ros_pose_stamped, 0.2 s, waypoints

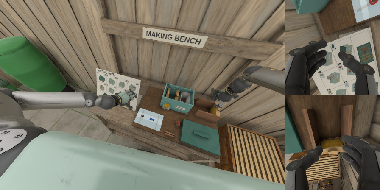R 602 -454 190, 10 -5 -99, 98 -16 11, 43, tips 0 -31 145, 23 30 147, 0 30 147, -23 30 147. L 496 172 226, 67 -31 -67, -49 49 -72, 25, tips 0 22 145, 23 -21 147, 0 -21 147, -23 -21 147. Base. Head 12 54. Camera 126 14 804, 57 12 -81, 20 -98 0
right_pose: {position: {x: 0.6020, y: -0.4538, z: 0.1899}, orientation: {x: 0.762, y: 0.645, z: 0.023, w: 0.050}}
right_gripper: {position: 0.0434}
right_thumb: {thumb_x: 0.0000, thumb_y: -0.0310, thumb_z: 0.1449}
right_index: {index_x: 0.0230, index_y: 0.0299, index_z: 0.1469}
right_middle: {middle_x: 0.0000, middle_y: 0.0301, middle_z: 0.1470}
right_ring: {ring_x: -0.0230, ring_y: 0.0301, ring_z: 0.1465}
left_pose: {position: {x: 0.4957, y: 0.1722, z: 0.2255}, orientation: {x: -0.396, y: 0.825, z: -0.313, w: 0.256}}
left_gripper: {position: 0.0254}
left_thumb: {thumb_x: 0.0000, thumb_y: 0.0223, thumb_z: 0.1447}
left_index: {index_x: 0.0230, index_y: -0.0208, index_z: 0.1467}
left_middle: {middle_x: 0.0000, middle_y: -0.0208, middle_z: 0.1466}
left_ring: {ring_x: -0.0230, ring_y: -0.0210, ring_z: 0.1467}
base: {forward: 0.0000, left: 0.0000, turn_left: 0.000}
head: {pan: 0.202, tilt: 0.946}

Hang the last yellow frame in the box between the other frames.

right_pose: {position: {x: 0.5939, y: -0.5040, z: 0.1694}, orientation: {x: 0.763, y: 0.646, z: 0.003, w: 0.009}}
right_gripper: {position: 0.0439}
right_thumb: {thumb_x: 0.0000, thumb_y: -0.0313, thumb_z: 0.1451}
right_index: {index_x: 0.0230, index_y: 0.0295, index_z: 0.1467}
right_middle: {middle_x: 0.0000, middle_y: 0.0296, middle_z: 0.1469}
right_ring: {ring_x: -0.0230, ring_y: 0.0295, ring_z: 0.1469}
left_pose: {position: {x: 0.4956, y: 0.1726, z: 0.2256}, orientation: {x: -0.396, y: 0.825, z: -0.313, w: 0.256}}
left_gripper: {position: 0.0255}
left_thumb: {thumb_x: 0.0000, thumb_y: 0.0224, thumb_z: 0.1447}
left_index: {index_x: 0.0230, index_y: -0.0206, index_z: 0.1466}
left_middle: {middle_x: 0.0000, middle_y: -0.0209, middle_z: 0.1465}
left_ring: {ring_x: -0.0230, ring_y: -0.0211, ring_z: 0.1467}
base: {forward: -0.0001, left: -0.0008, turn_left: 0.000}
